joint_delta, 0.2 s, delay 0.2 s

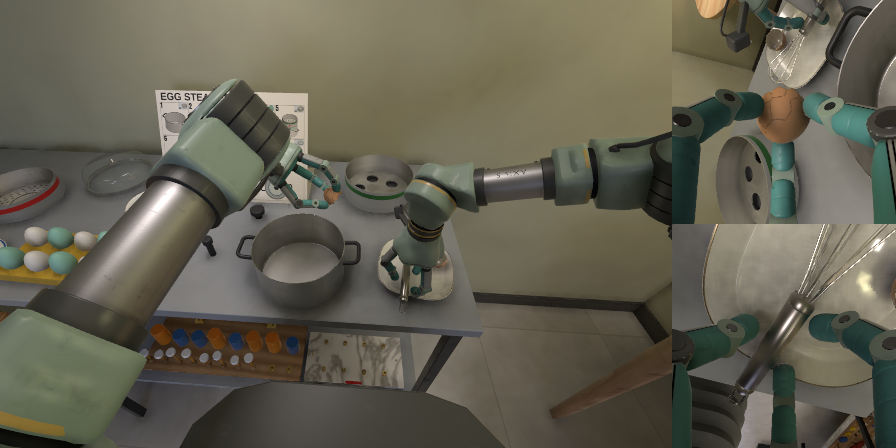R joints 99 26 -118 102 -109 76 -29, 493 -125 39, 2 0 -100, -16 -99 0, 40, tips 0 -28 147, 24 14 147, -24 14 147. L joints 103 -16 131 61 -30 -136 -25, 595 56 179, -15 -83 -54, -80 42 -42, 33, tips 0 24 147, 21 -12 146, -21 -13 146. Torso joints 379. Base. Head 4 44. Camera 110 5 567, 71 5 -70, 7 -100 0

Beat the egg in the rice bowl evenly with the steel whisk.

R499500500499500499500494t500505500i496497500m505497500 L500500500499500500500485t500496499i495502499m506504498 B500500500
